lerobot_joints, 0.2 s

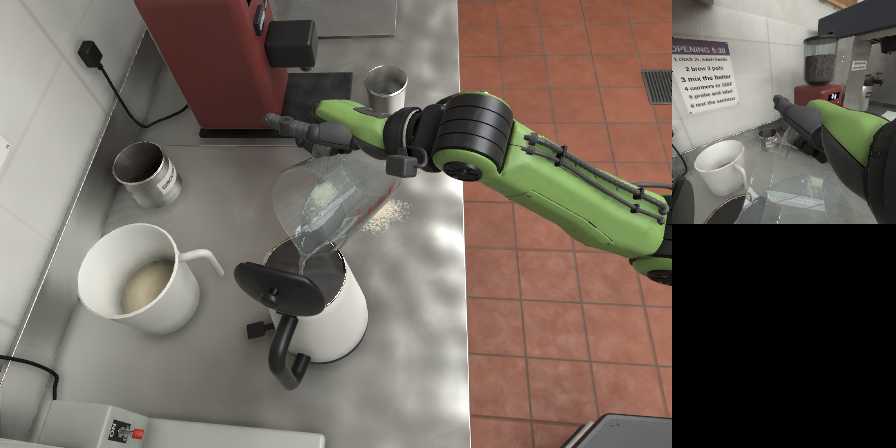R joints 49 19 76 -62 56, 769 -346 1209, 65 20 -74, 56 -78 28, 0, tips 65 95 79, 22 44 61, 5 46 58, -12 43 51. Torso joints 818. Camera 635 7 1706, 15 -48 -87, -99 -10 -11
{"j1.pos": 48.8, "j2.pos": 18.9, "j3.pos": 76.4, "j4.pos": -62.1, "j5.pos": 56.3, "grip.pos": 0, "thumb_x.pos": 65.3, "thumb_y.pos": 94.9, "thumb_z.pos": 79.2, "index_x.pos": 22.2, "index_y.pos": 44.4, "index_z.pos": 61.1, "middle_x.pos": 4.7, "middle_y.pos": 46.5, "middle_z.pos": 58.2, "ring_x.pos": -12.3, "ring_y.pos": 43.2, "ring_z.pos": 51.4, "t1.pos": 817.9}

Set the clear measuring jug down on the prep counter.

{"j1.pos": 49.6, "j2.pos": 18.5, "j3.pos": 76.0, "j4.pos": -62.6, "j5.pos": 53.7, "grip.pos": 0, "thumb_x.pos": 63.7, "thumb_y.pos": 95.3, "thumb_z.pos": 79.2, "index_x.pos": 23.0, "index_y.pos": 45.8, "index_z.pos": 57.5, "middle_x.pos": 4.7, "middle_y.pos": 47.6, "middle_z.pos": 55.4, "ring_x.pos": -12.3, "ring_y.pos": 44.6, "ring_z.pos": 49.2, "t1.pos": 818.1}
